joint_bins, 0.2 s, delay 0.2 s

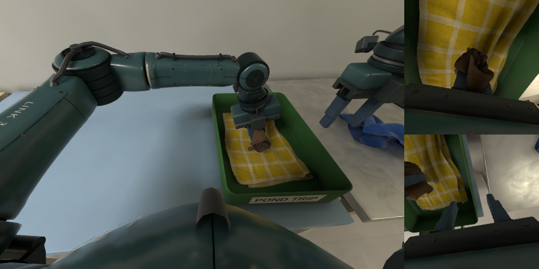R joints 118 67 -97 114 -71 103 -138, 378 -299 956, -1 0 -100, 12 -99 0, 60. L joints 95 1 -93 84 97 -69 87, 423 -147 848, 2 -33 -95, 7 -94 33, 17. Torso joints 253. Base. Head 3 47. Camera 109 4 1180, 68 4 -73, 5 -100 0

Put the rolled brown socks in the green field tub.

128 128 128 128 128 128 128 138 126 129 128 128 127 130 127 20 128 128 128 128 128 128
